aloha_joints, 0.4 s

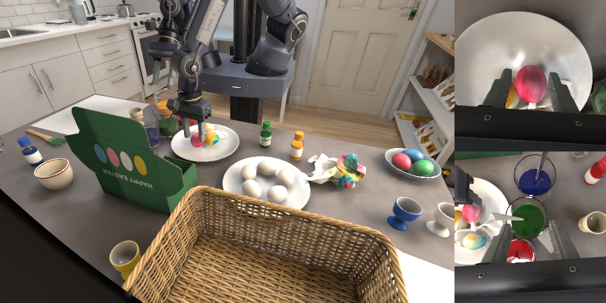R joints -2 21 23 144 -101 36 111, 362 -136 187, 50 1 -87, 1 -100 0, 48. L joints -32 60 -13 97 -13 32 31, 445 16 57, 0 1 -100, -10 -100 -1, 47. Torso joints 545. Base. Camera 988 353 454, -75 -31 -59, -38 93 -1
[-0.560, 1.055, -0.233, 1.699, -0.226, 0.562, 0.533, 0.42, -0.028, 0.364, 0.397, 2.508, -1.770, 0.623, 1.946, 0.44, 0.545, 0.000, 0.000, 0.000]

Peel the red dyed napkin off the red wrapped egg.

[-0.543, 1.116, -0.234, 1.683, -0.231, 0.516, 0.529, 0.39, -0.028, 0.364, 0.397, 2.508, -1.771, 0.623, 1.947, 0.44, 0.545, 0.000, 0.000, 0.000]
